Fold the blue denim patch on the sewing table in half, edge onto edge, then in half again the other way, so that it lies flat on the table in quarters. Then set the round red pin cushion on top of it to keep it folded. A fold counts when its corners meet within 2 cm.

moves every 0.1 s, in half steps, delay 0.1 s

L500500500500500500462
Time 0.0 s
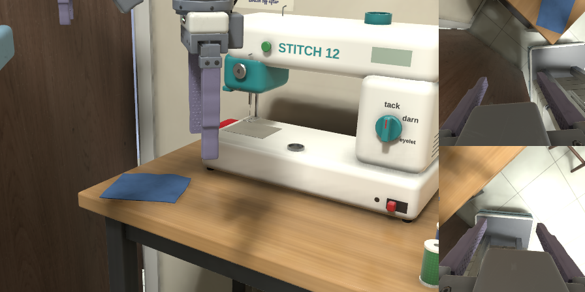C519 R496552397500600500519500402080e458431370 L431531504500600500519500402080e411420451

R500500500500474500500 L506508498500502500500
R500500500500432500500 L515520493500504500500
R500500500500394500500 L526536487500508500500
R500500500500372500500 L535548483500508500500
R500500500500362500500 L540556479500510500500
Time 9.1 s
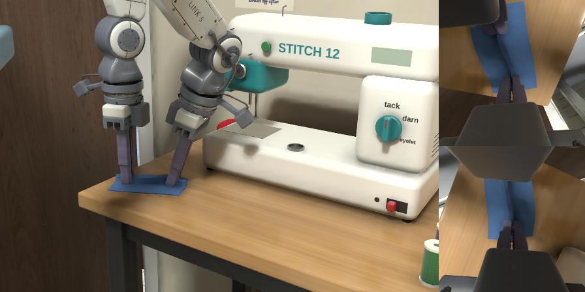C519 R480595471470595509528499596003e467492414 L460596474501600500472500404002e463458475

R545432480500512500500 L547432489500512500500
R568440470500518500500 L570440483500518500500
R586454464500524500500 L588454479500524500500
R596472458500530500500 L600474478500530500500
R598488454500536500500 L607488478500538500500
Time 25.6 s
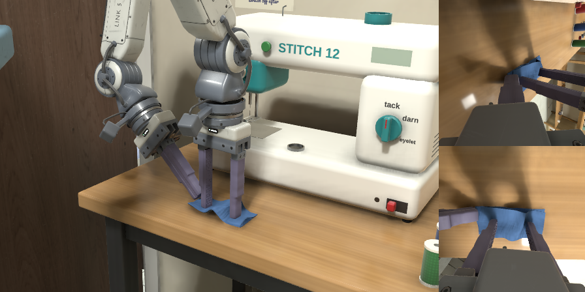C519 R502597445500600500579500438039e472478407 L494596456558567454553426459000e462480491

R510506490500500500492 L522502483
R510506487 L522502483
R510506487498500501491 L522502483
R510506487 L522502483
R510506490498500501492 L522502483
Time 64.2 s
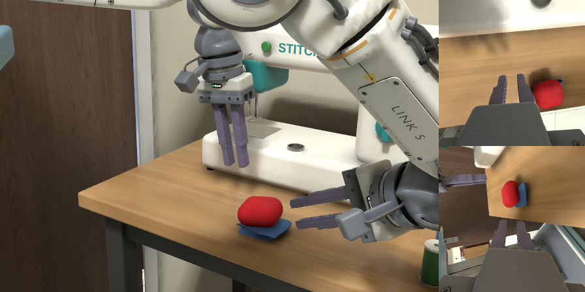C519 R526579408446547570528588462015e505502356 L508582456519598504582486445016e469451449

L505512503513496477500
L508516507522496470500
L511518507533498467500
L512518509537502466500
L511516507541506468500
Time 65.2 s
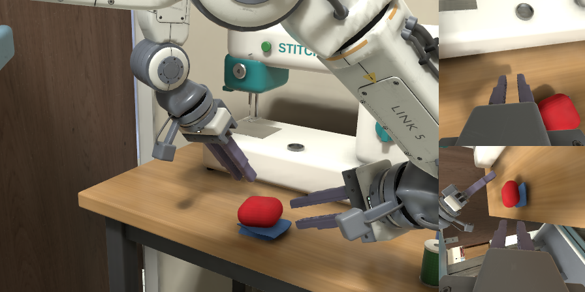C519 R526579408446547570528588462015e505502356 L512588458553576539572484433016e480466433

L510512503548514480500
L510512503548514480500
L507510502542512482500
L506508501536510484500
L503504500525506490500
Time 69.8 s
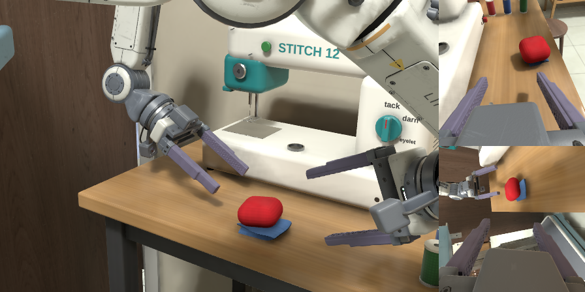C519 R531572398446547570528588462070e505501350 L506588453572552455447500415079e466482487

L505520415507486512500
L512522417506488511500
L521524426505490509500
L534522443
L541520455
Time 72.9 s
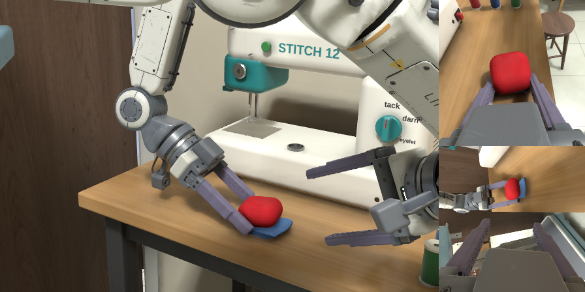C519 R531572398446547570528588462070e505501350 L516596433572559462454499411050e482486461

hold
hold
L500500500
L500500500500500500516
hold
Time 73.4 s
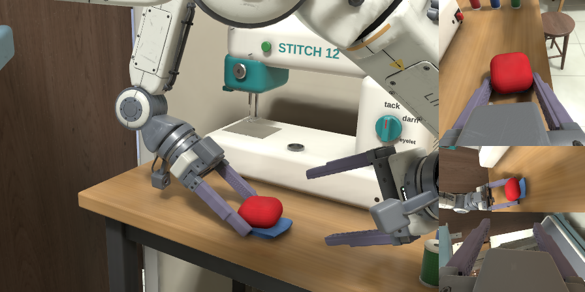C519 R531572398446547570528588462070e505501350 L516595433572559462454499411077e482486461

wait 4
L480492510
L462484522502500499500
L446474542500502497500
L446472557500504497500
L462474575498508494500
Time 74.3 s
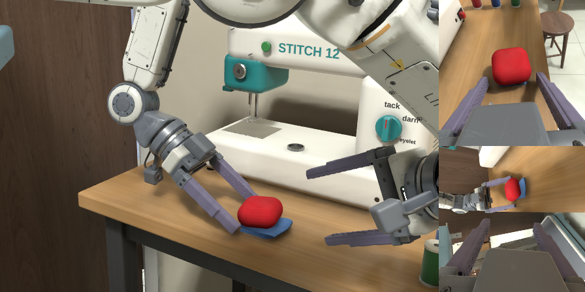C519 R531572398446547570528588462070e505501350 L510593437572558462453500411077e478484469

L479480587497510492500
L494486583497510492500
L500490571498508494500
L500494546
hold
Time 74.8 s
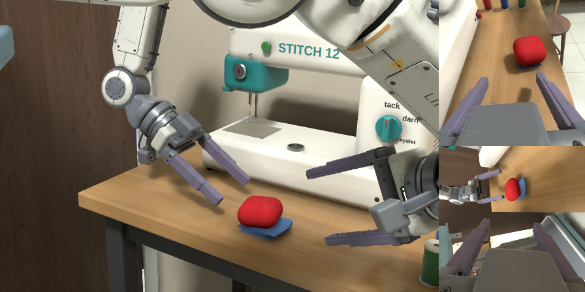C519 R531572398446547570528588462070e505501350 L507590451572555457449500414077e468482485

L500498510500502500500
hold
hold
hold
L488468504
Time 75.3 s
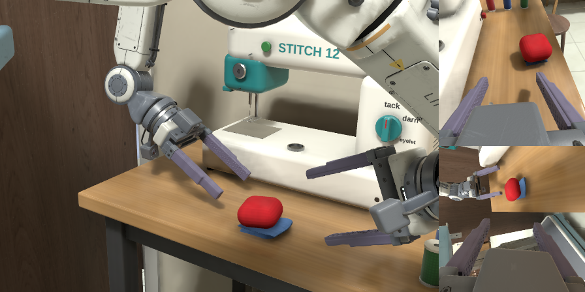C519 R531572398446547570528588462070e505501350 L507589454572554456448500415077e467482486

L476436508
L464408513
L461404512
L471428508
hold
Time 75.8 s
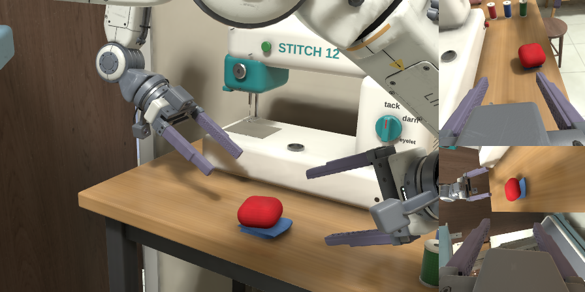C519 R531572398446547570528588462070e505501350 L502577456572555457448501415077e460467487

hold
hold
hold
hold
hold
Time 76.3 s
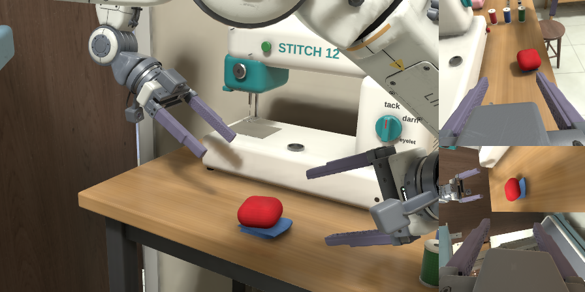C519 R531572398446547570528588462070e505501350 L501573456572554456448500415077e458465487

hold
hold
hold
hold
hold
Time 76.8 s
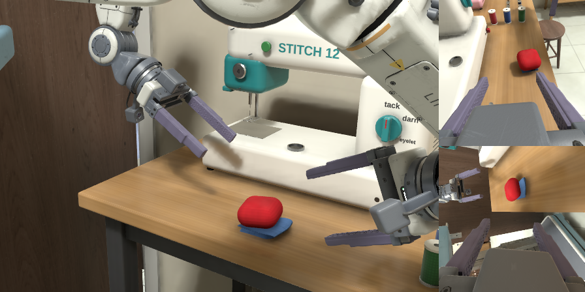C519 R531572398446547570528588462070e505501350 L501573456572554456448500415077e458465487

done
